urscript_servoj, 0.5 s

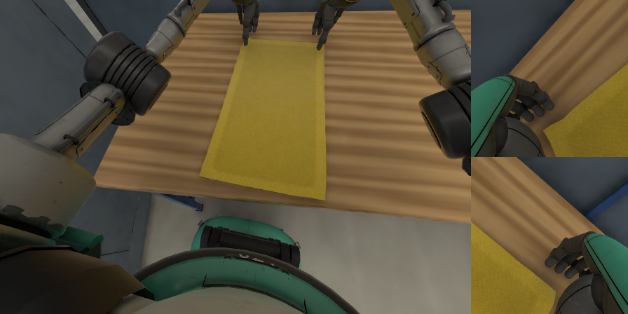R joints 89 11 -49 45 40 -67 17, 781 -115 34, 1 0 -100, 99 13 1, 62, tips 15 8 124, 21 85 125, 4 85 125, -12 85 122, -27 88 109. L joints 89 8 -45 42 36 -67 15, 783 108 32, 0 1 -100, -99 14 0, 62, tips 15 -8 125, 21 -85 126, 4 -85 125, -13 -85 122, -28 -88 109. Torso joints 137. Base. Head 12 50. Camera 186 16 347, 40 13 -91, 20 -98 -6
servoj([1.5562, 0.1848, -0.8532, 0.7823, 0.7026, -1.1633, 0.3040]) # right
rq_move(91) # right
set_thumb([0.015, 0.008, 0.124]) # right
set_index([0.021, 0.085, 0.125]) # right
set_middle([0.004, 0.085, 0.125]) # right
set_ring([-0.012, 0.085, 0.122]) # right
set_little([-0.027, 0.088, 0.109]) # right
servoj([1.5459, 0.1326, -0.7780, 0.7377, 0.6299, -1.1672, 0.2590]) # left
rq_move(90) # left
set_thumb([0.015, -0.008, 0.125]) # left
set_index([0.021, -0.085, 0.126]) # left
set_middle([0.004, -0.085, 0.125]) # left
set_ring([-0.013, -0.085, 0.122]) # left
set_little([-0.028, -0.088, 0.109]) # left
set_torso([0.137])
set_base([0.000, 0.000, 0.0000])
set_head([0.2095, 0.8739])

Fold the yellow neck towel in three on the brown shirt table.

servoj([1.5475, 0.1897, -0.8566, 0.8033, 0.6961, -1.1810, 0.3249]) # right
rq_move(81) # right
set_thumb([0.015, 0.006, 0.124]) # right
set_index([0.021, 0.087, 0.125]) # right
set_middle([0.004, 0.087, 0.125]) # right
set_ring([-0.012, 0.088, 0.122]) # right
set_little([-0.027, 0.089, 0.109]) # right
servoj([1.5467, 0.1556, -0.8314, 0.7707, 0.6671, -1.1772, 0.3022]) # left
rq_move(81) # left
set_thumb([0.015, -0.006, 0.125]) # left
set_index([0.021, -0.087, 0.126]) # left
set_middle([0.004, -0.087, 0.125]) # left
set_ring([-0.013, -0.088, 0.122]) # left
set_little([-0.028, -0.090, 0.109]) # left
set_base([0.000, 0.000, -0.0001])
